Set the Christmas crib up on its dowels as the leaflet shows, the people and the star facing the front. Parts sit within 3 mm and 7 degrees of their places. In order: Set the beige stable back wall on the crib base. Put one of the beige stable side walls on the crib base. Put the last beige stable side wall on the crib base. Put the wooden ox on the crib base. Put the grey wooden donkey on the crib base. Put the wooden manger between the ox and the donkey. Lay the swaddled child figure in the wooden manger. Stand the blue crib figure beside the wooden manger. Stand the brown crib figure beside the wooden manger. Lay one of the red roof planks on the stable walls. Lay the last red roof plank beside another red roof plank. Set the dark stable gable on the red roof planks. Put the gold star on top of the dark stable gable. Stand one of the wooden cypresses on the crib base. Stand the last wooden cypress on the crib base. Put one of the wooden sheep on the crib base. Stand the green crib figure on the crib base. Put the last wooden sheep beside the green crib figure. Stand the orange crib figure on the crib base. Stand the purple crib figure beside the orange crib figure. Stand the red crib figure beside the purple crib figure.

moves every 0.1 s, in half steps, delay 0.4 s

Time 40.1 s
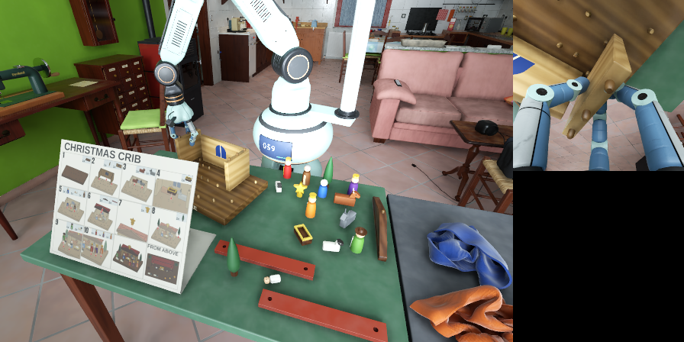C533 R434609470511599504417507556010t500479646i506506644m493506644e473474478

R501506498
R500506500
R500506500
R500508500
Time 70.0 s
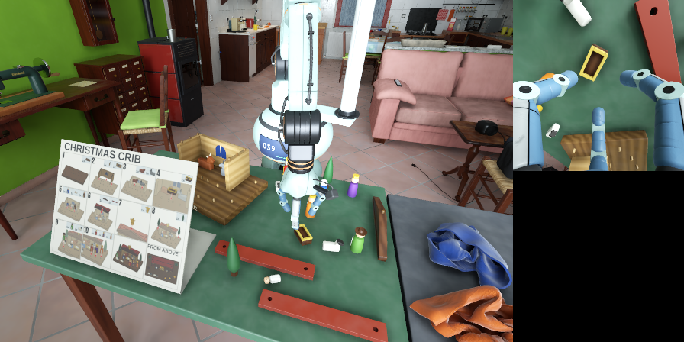C533 R529620381506600503404507473058t500463647i532519647m468519647e523485429

hold
R498522499
R497544500500502500500
R499550502
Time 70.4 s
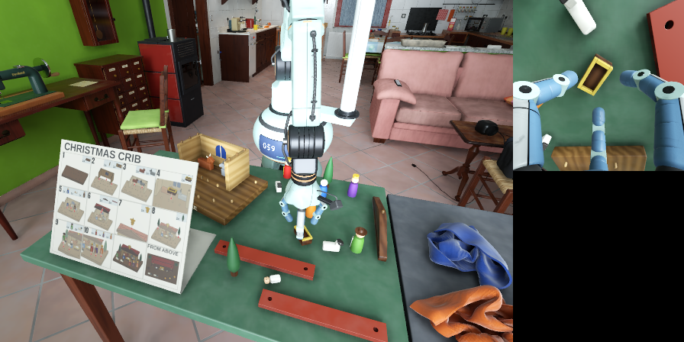C533 R531626380507600502405507468058t500463647i532519647m468519647e525490425

R500540500
R500522500
hold
hold
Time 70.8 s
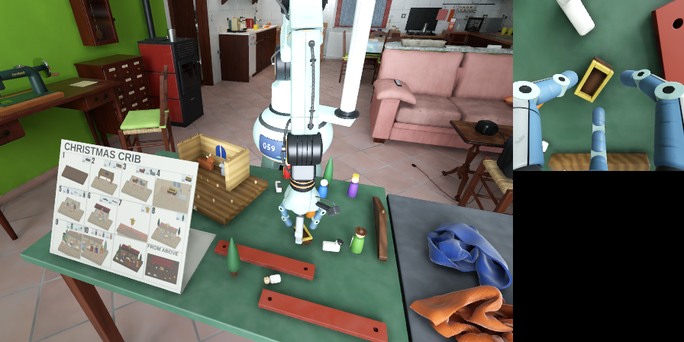C533 R530632380507600502405507469058t500463647i532519647m468519647e524493423

Rt500505500i495497500m505497500
hold
Rt500505500i495497500
Rt500505500i495497500m505497500
Rt500505500i495497500m505497500
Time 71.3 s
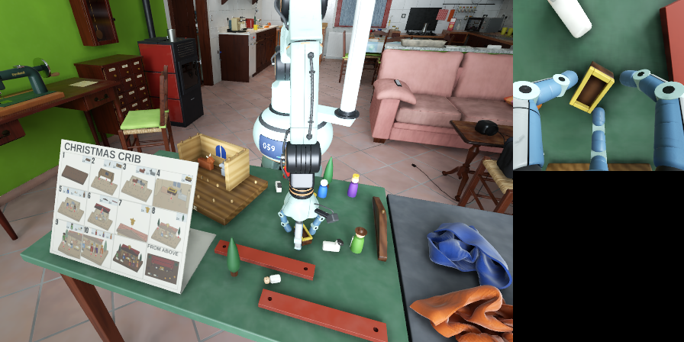C533 R530636380507600502405507469058t500463647i532519647m468519647e524497420

Rt500505500i495497500m505497500
Rt500500499i495497500m501499500
Rt500500499i495496499
Ri495496499
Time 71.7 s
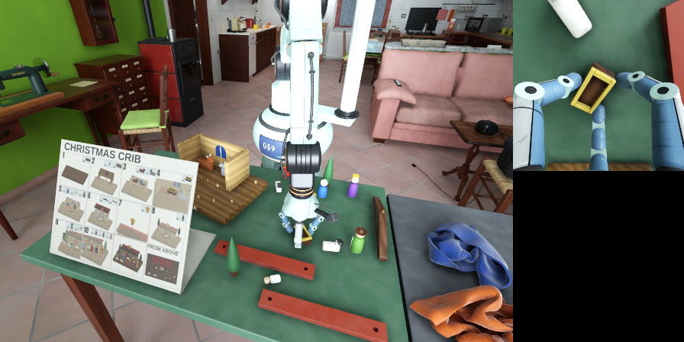C533 R530636380507600502405507469046t500469647i527516647m473516647e524497420

Rt500506499i496497498m506496498
Rt500511497i492495496m511493496
Rt500514495i489492494m514491493
Rt500514495i491491495m510492495
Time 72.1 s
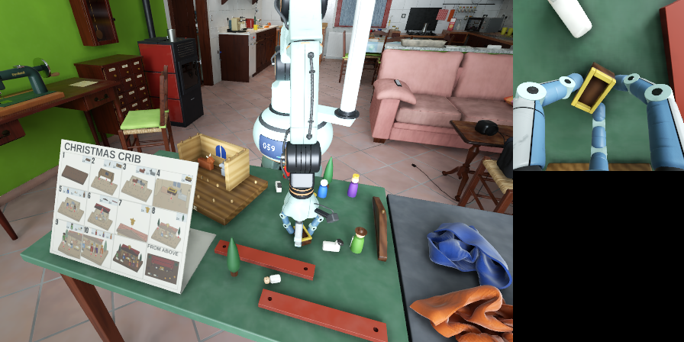C533 R530636380507600502405507469040t500470647i522513647m476514647e524497420

Rt500514495i494490496m505492497
Rt500513496i493492496m506492497
hold
hold
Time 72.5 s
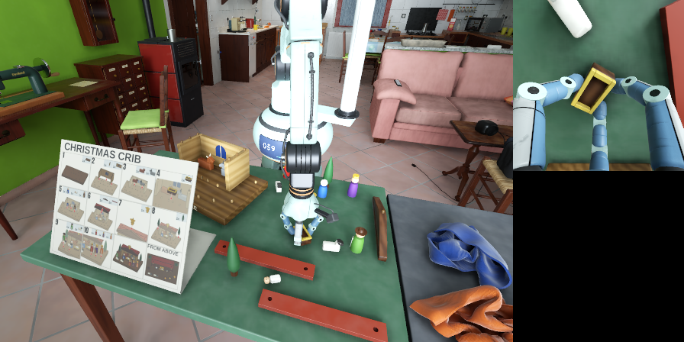C533 R530636380507600502405507469031t500471647i516513645m483513645e524497420

R500480500
R496460502
R478444508500496500500
R458440515500492500500
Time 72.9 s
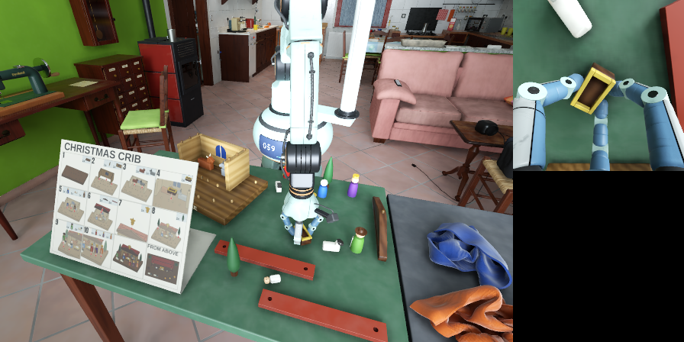C533 R530636380507600502405507469027t500471647i513512644m486512644e524497420

R430442523500488500500
R405446532502484501500
R389452539502480501500
R385458544502478501500
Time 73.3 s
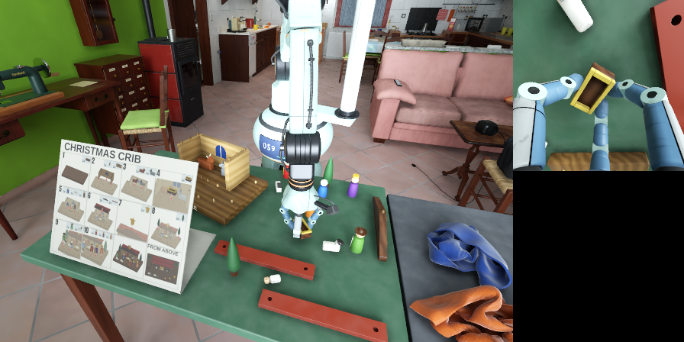C533 R528628381507600502405507468027t500471647i512512644m487512644e523491424

R383462544500476500500
R382464549500474500500
R383464553502474501500
R390464558502474501500i497491497
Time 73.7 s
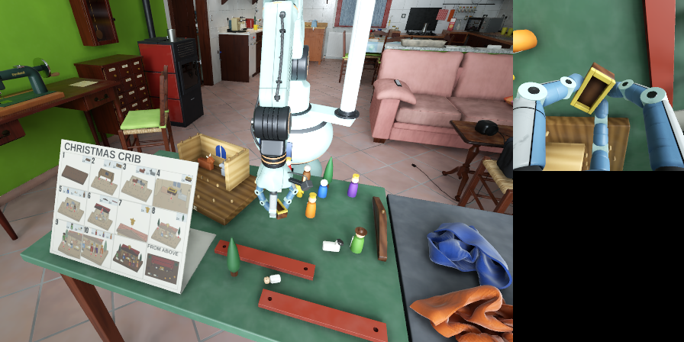C533 R510617387506600503410507457026t500471647i512512644m487512644e514482433

R397468568502474501500
R402476581502474501500
R415492596502476501500i495492497
R430512603502476501500
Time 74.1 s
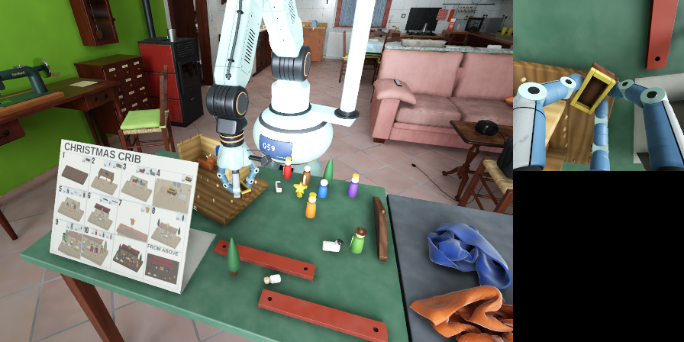C533 R484609398506600503419507442026t500471647i512512644m487512644e502477443

R445536604502478501500
R456554600502482501500
R469566580502486501500
R482568555502490501500
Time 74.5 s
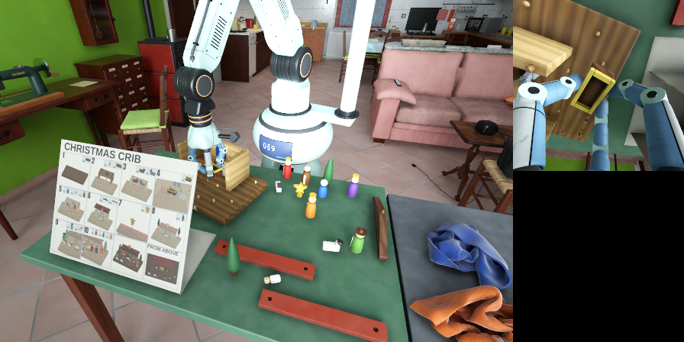C533 R463604415505600504432506427026t500471647i512512644m487512644e494473454

R492562529
R498548512
R499526502500500500500
R500508500
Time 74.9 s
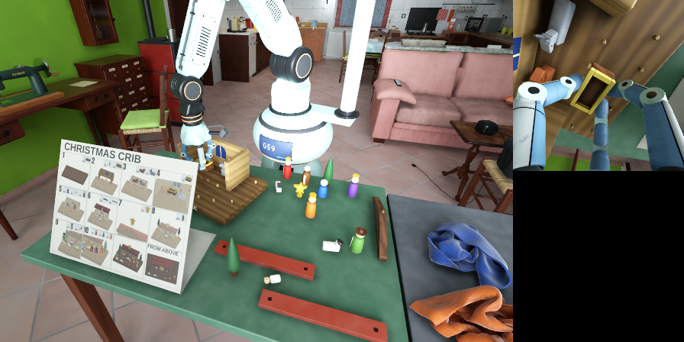C533 R453614436504600505442506418026t500471647i512512644m487512644e484476459

hold
hold
R501502498504500498500
R500506497507498498500
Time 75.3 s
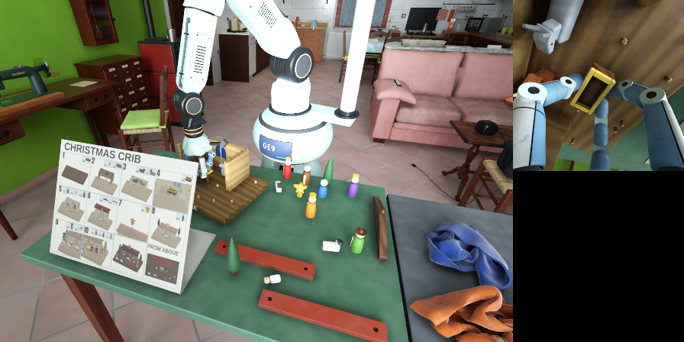C533 R452624440504600506444507417026t500471647i512512644m487512644e477482456

R500508497
R500508500
R500508500
R500508500
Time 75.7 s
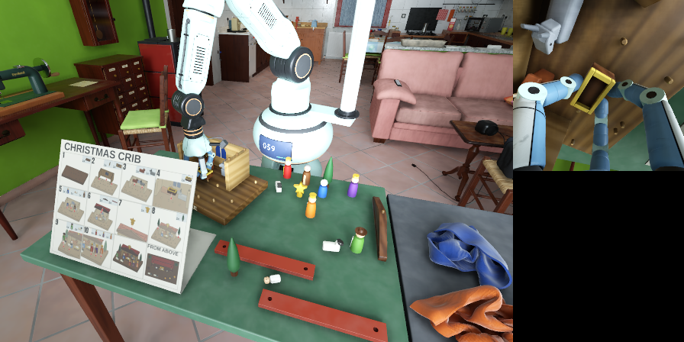C533 R452625440505600507445509417026t500471647i512512644m487512644e477482456

R500508500
R500508500
R500510500
R500508500
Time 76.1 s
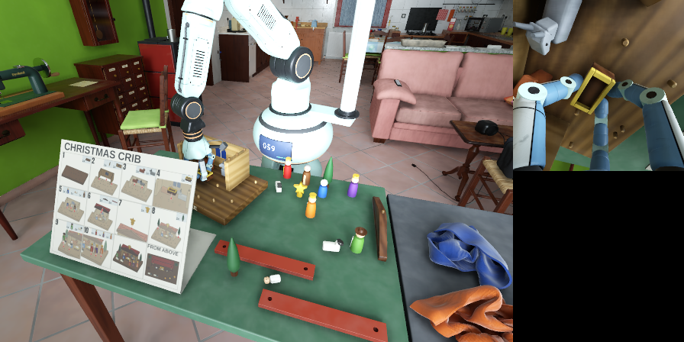C533 R452626440505600509445510417026t500471647i512512644m487512644e476484454

R500504500
hold
hold
Rt500507498i498496499m502496499
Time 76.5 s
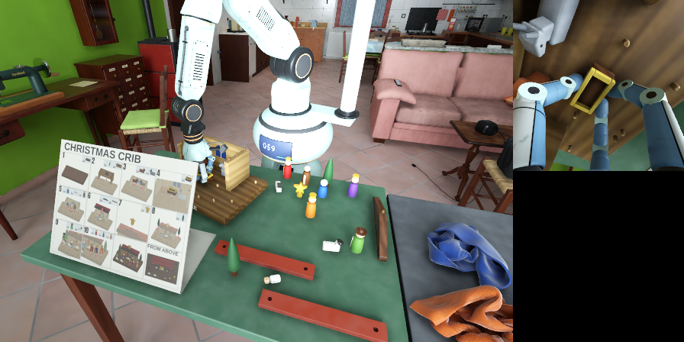C533 R452628440505600509445510417026t500471647i511512644m487512644e475485453

Rt500499500i499500500m501500500
Rt500498500i502501500m498501500
Rt500496500i504502500m496502500
Rt500491499i515506501m486506501
Ri517506502m485505502
Rt500498500i514504502m488504502
Rt500502500m493501501
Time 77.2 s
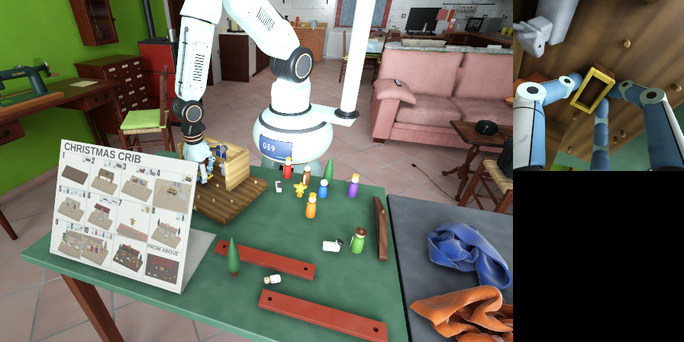C533 R452629440505600509445510417029t500469647i512513644m487513644e475486453

Ri504500501
Rm498500501
hold
hold
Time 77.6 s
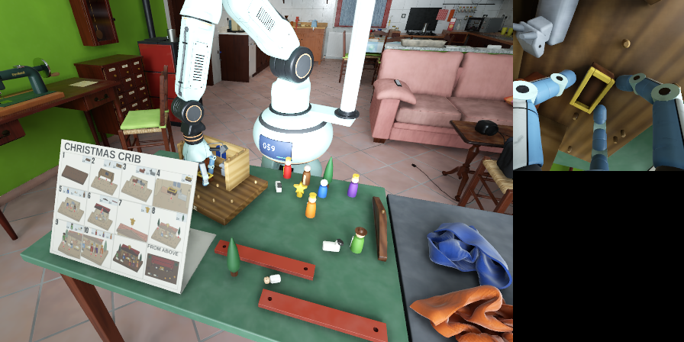C533 R452629440505600509445510417054t500462647i528518646m472518646e475486453

R501480498t500505500i496497500m504497500
R504456495500498500500
R509446479500492500500t500505500i495497500m505497500
R518450458498486499500i498499500m501499500
R530458427498478499500t500504499i495497498m505497498
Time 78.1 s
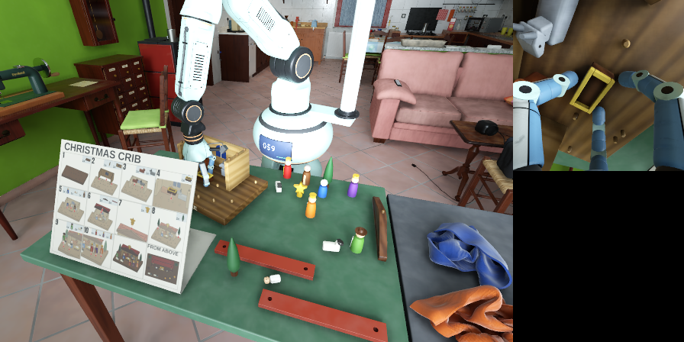C533 R452628440505600509445510417056t500464647i531518647m469518647e475486453

R541468404497472497500t500503500i498499500m502499500
R550480389497464497500t500504499i495497499m505497499
R557488387496460499500t500499501i501501501m499501501
R564492388494456498500t500500501i501500500m499501500
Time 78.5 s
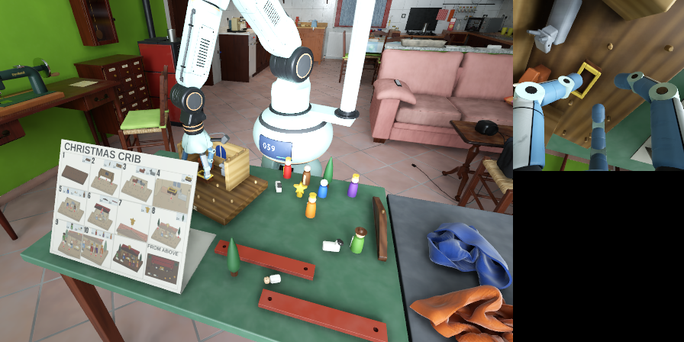C533 R455617433504600508451509413045t500469647i526515647m474515647e482479455

R569494391494454498500
R574494395494450498500
R581494396494448498500
R584496401494450498500
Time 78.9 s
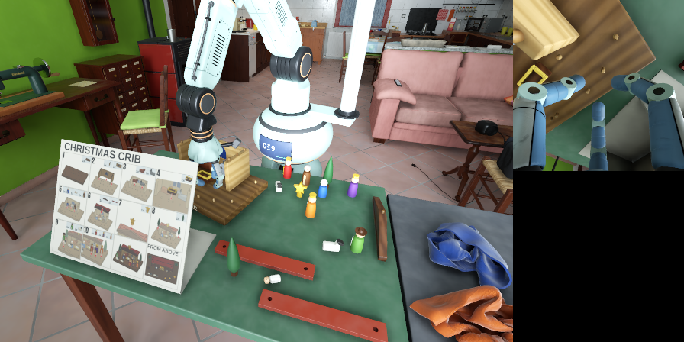C533 R468613406503600507482507402039t500472647i524514646m476514646e494480444

R586500402493452499500
R585504404493454499500
R582510401496456499500
R576518399497460500500
